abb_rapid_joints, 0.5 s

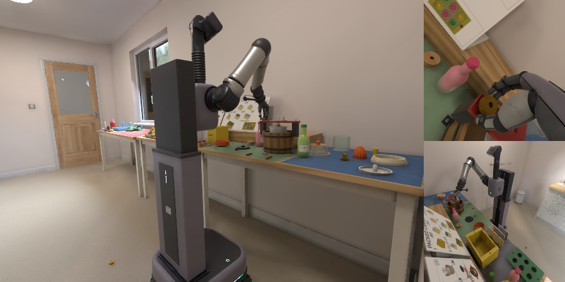R joints 148 17 32 110 -81 -35 74, 519 -49 946, -2 -1 -100, 100 5 -2, 37, tips 13 15 105, 20 64 105, 5 64 105, -8 34 56. Torso joints 683. Base. Camera -587 -796 998, 66 74 -15, 74 -67 -3
MoveAbsJ [148.2,17.5,31.6,110.1,-80.8,-34.7,73.7], vmax, fine, tool0;
g_MoveTo 36.9;
Set_thumb [12.5,14.6,104.8];
Set_index [20.2,63.8,105.2];
Set_middle [5.3,64.4,105.3];
Set_ring [-8.2,33.7,55.6];
Set_torso [682.6];
Set_base [0.0,0.0,0.0];

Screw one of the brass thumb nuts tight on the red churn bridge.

MoveAbsJ [121.0,42.5,60.5,95.7,-52.8,-46.6,-26.0], vmax, fine, tool0;
g_MoveTo 36.8;
Set_thumb [12.5,14.4,104.8];
Set_index [20.2,63.3,105.2];
Set_ring [-8.2,33.6,55.7];
Set_base [0.1,0.0,0.0];
